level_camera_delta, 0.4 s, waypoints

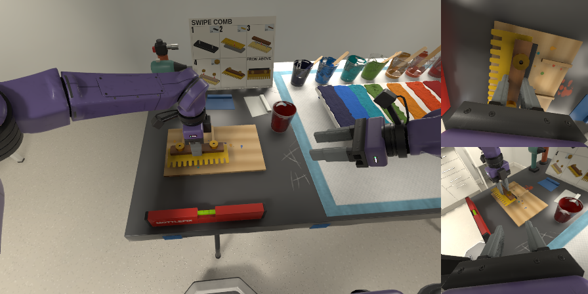R 225 386 304, -74 57 35, 42 0 91, 46. L -71 507 393, 0 100 0, -9 0 100, 27. Base. Head -5 52. Camera 566, 0 79 61, 100 0 0

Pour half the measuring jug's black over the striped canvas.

R500500499 L482430491500500493473 B500500500 E501499
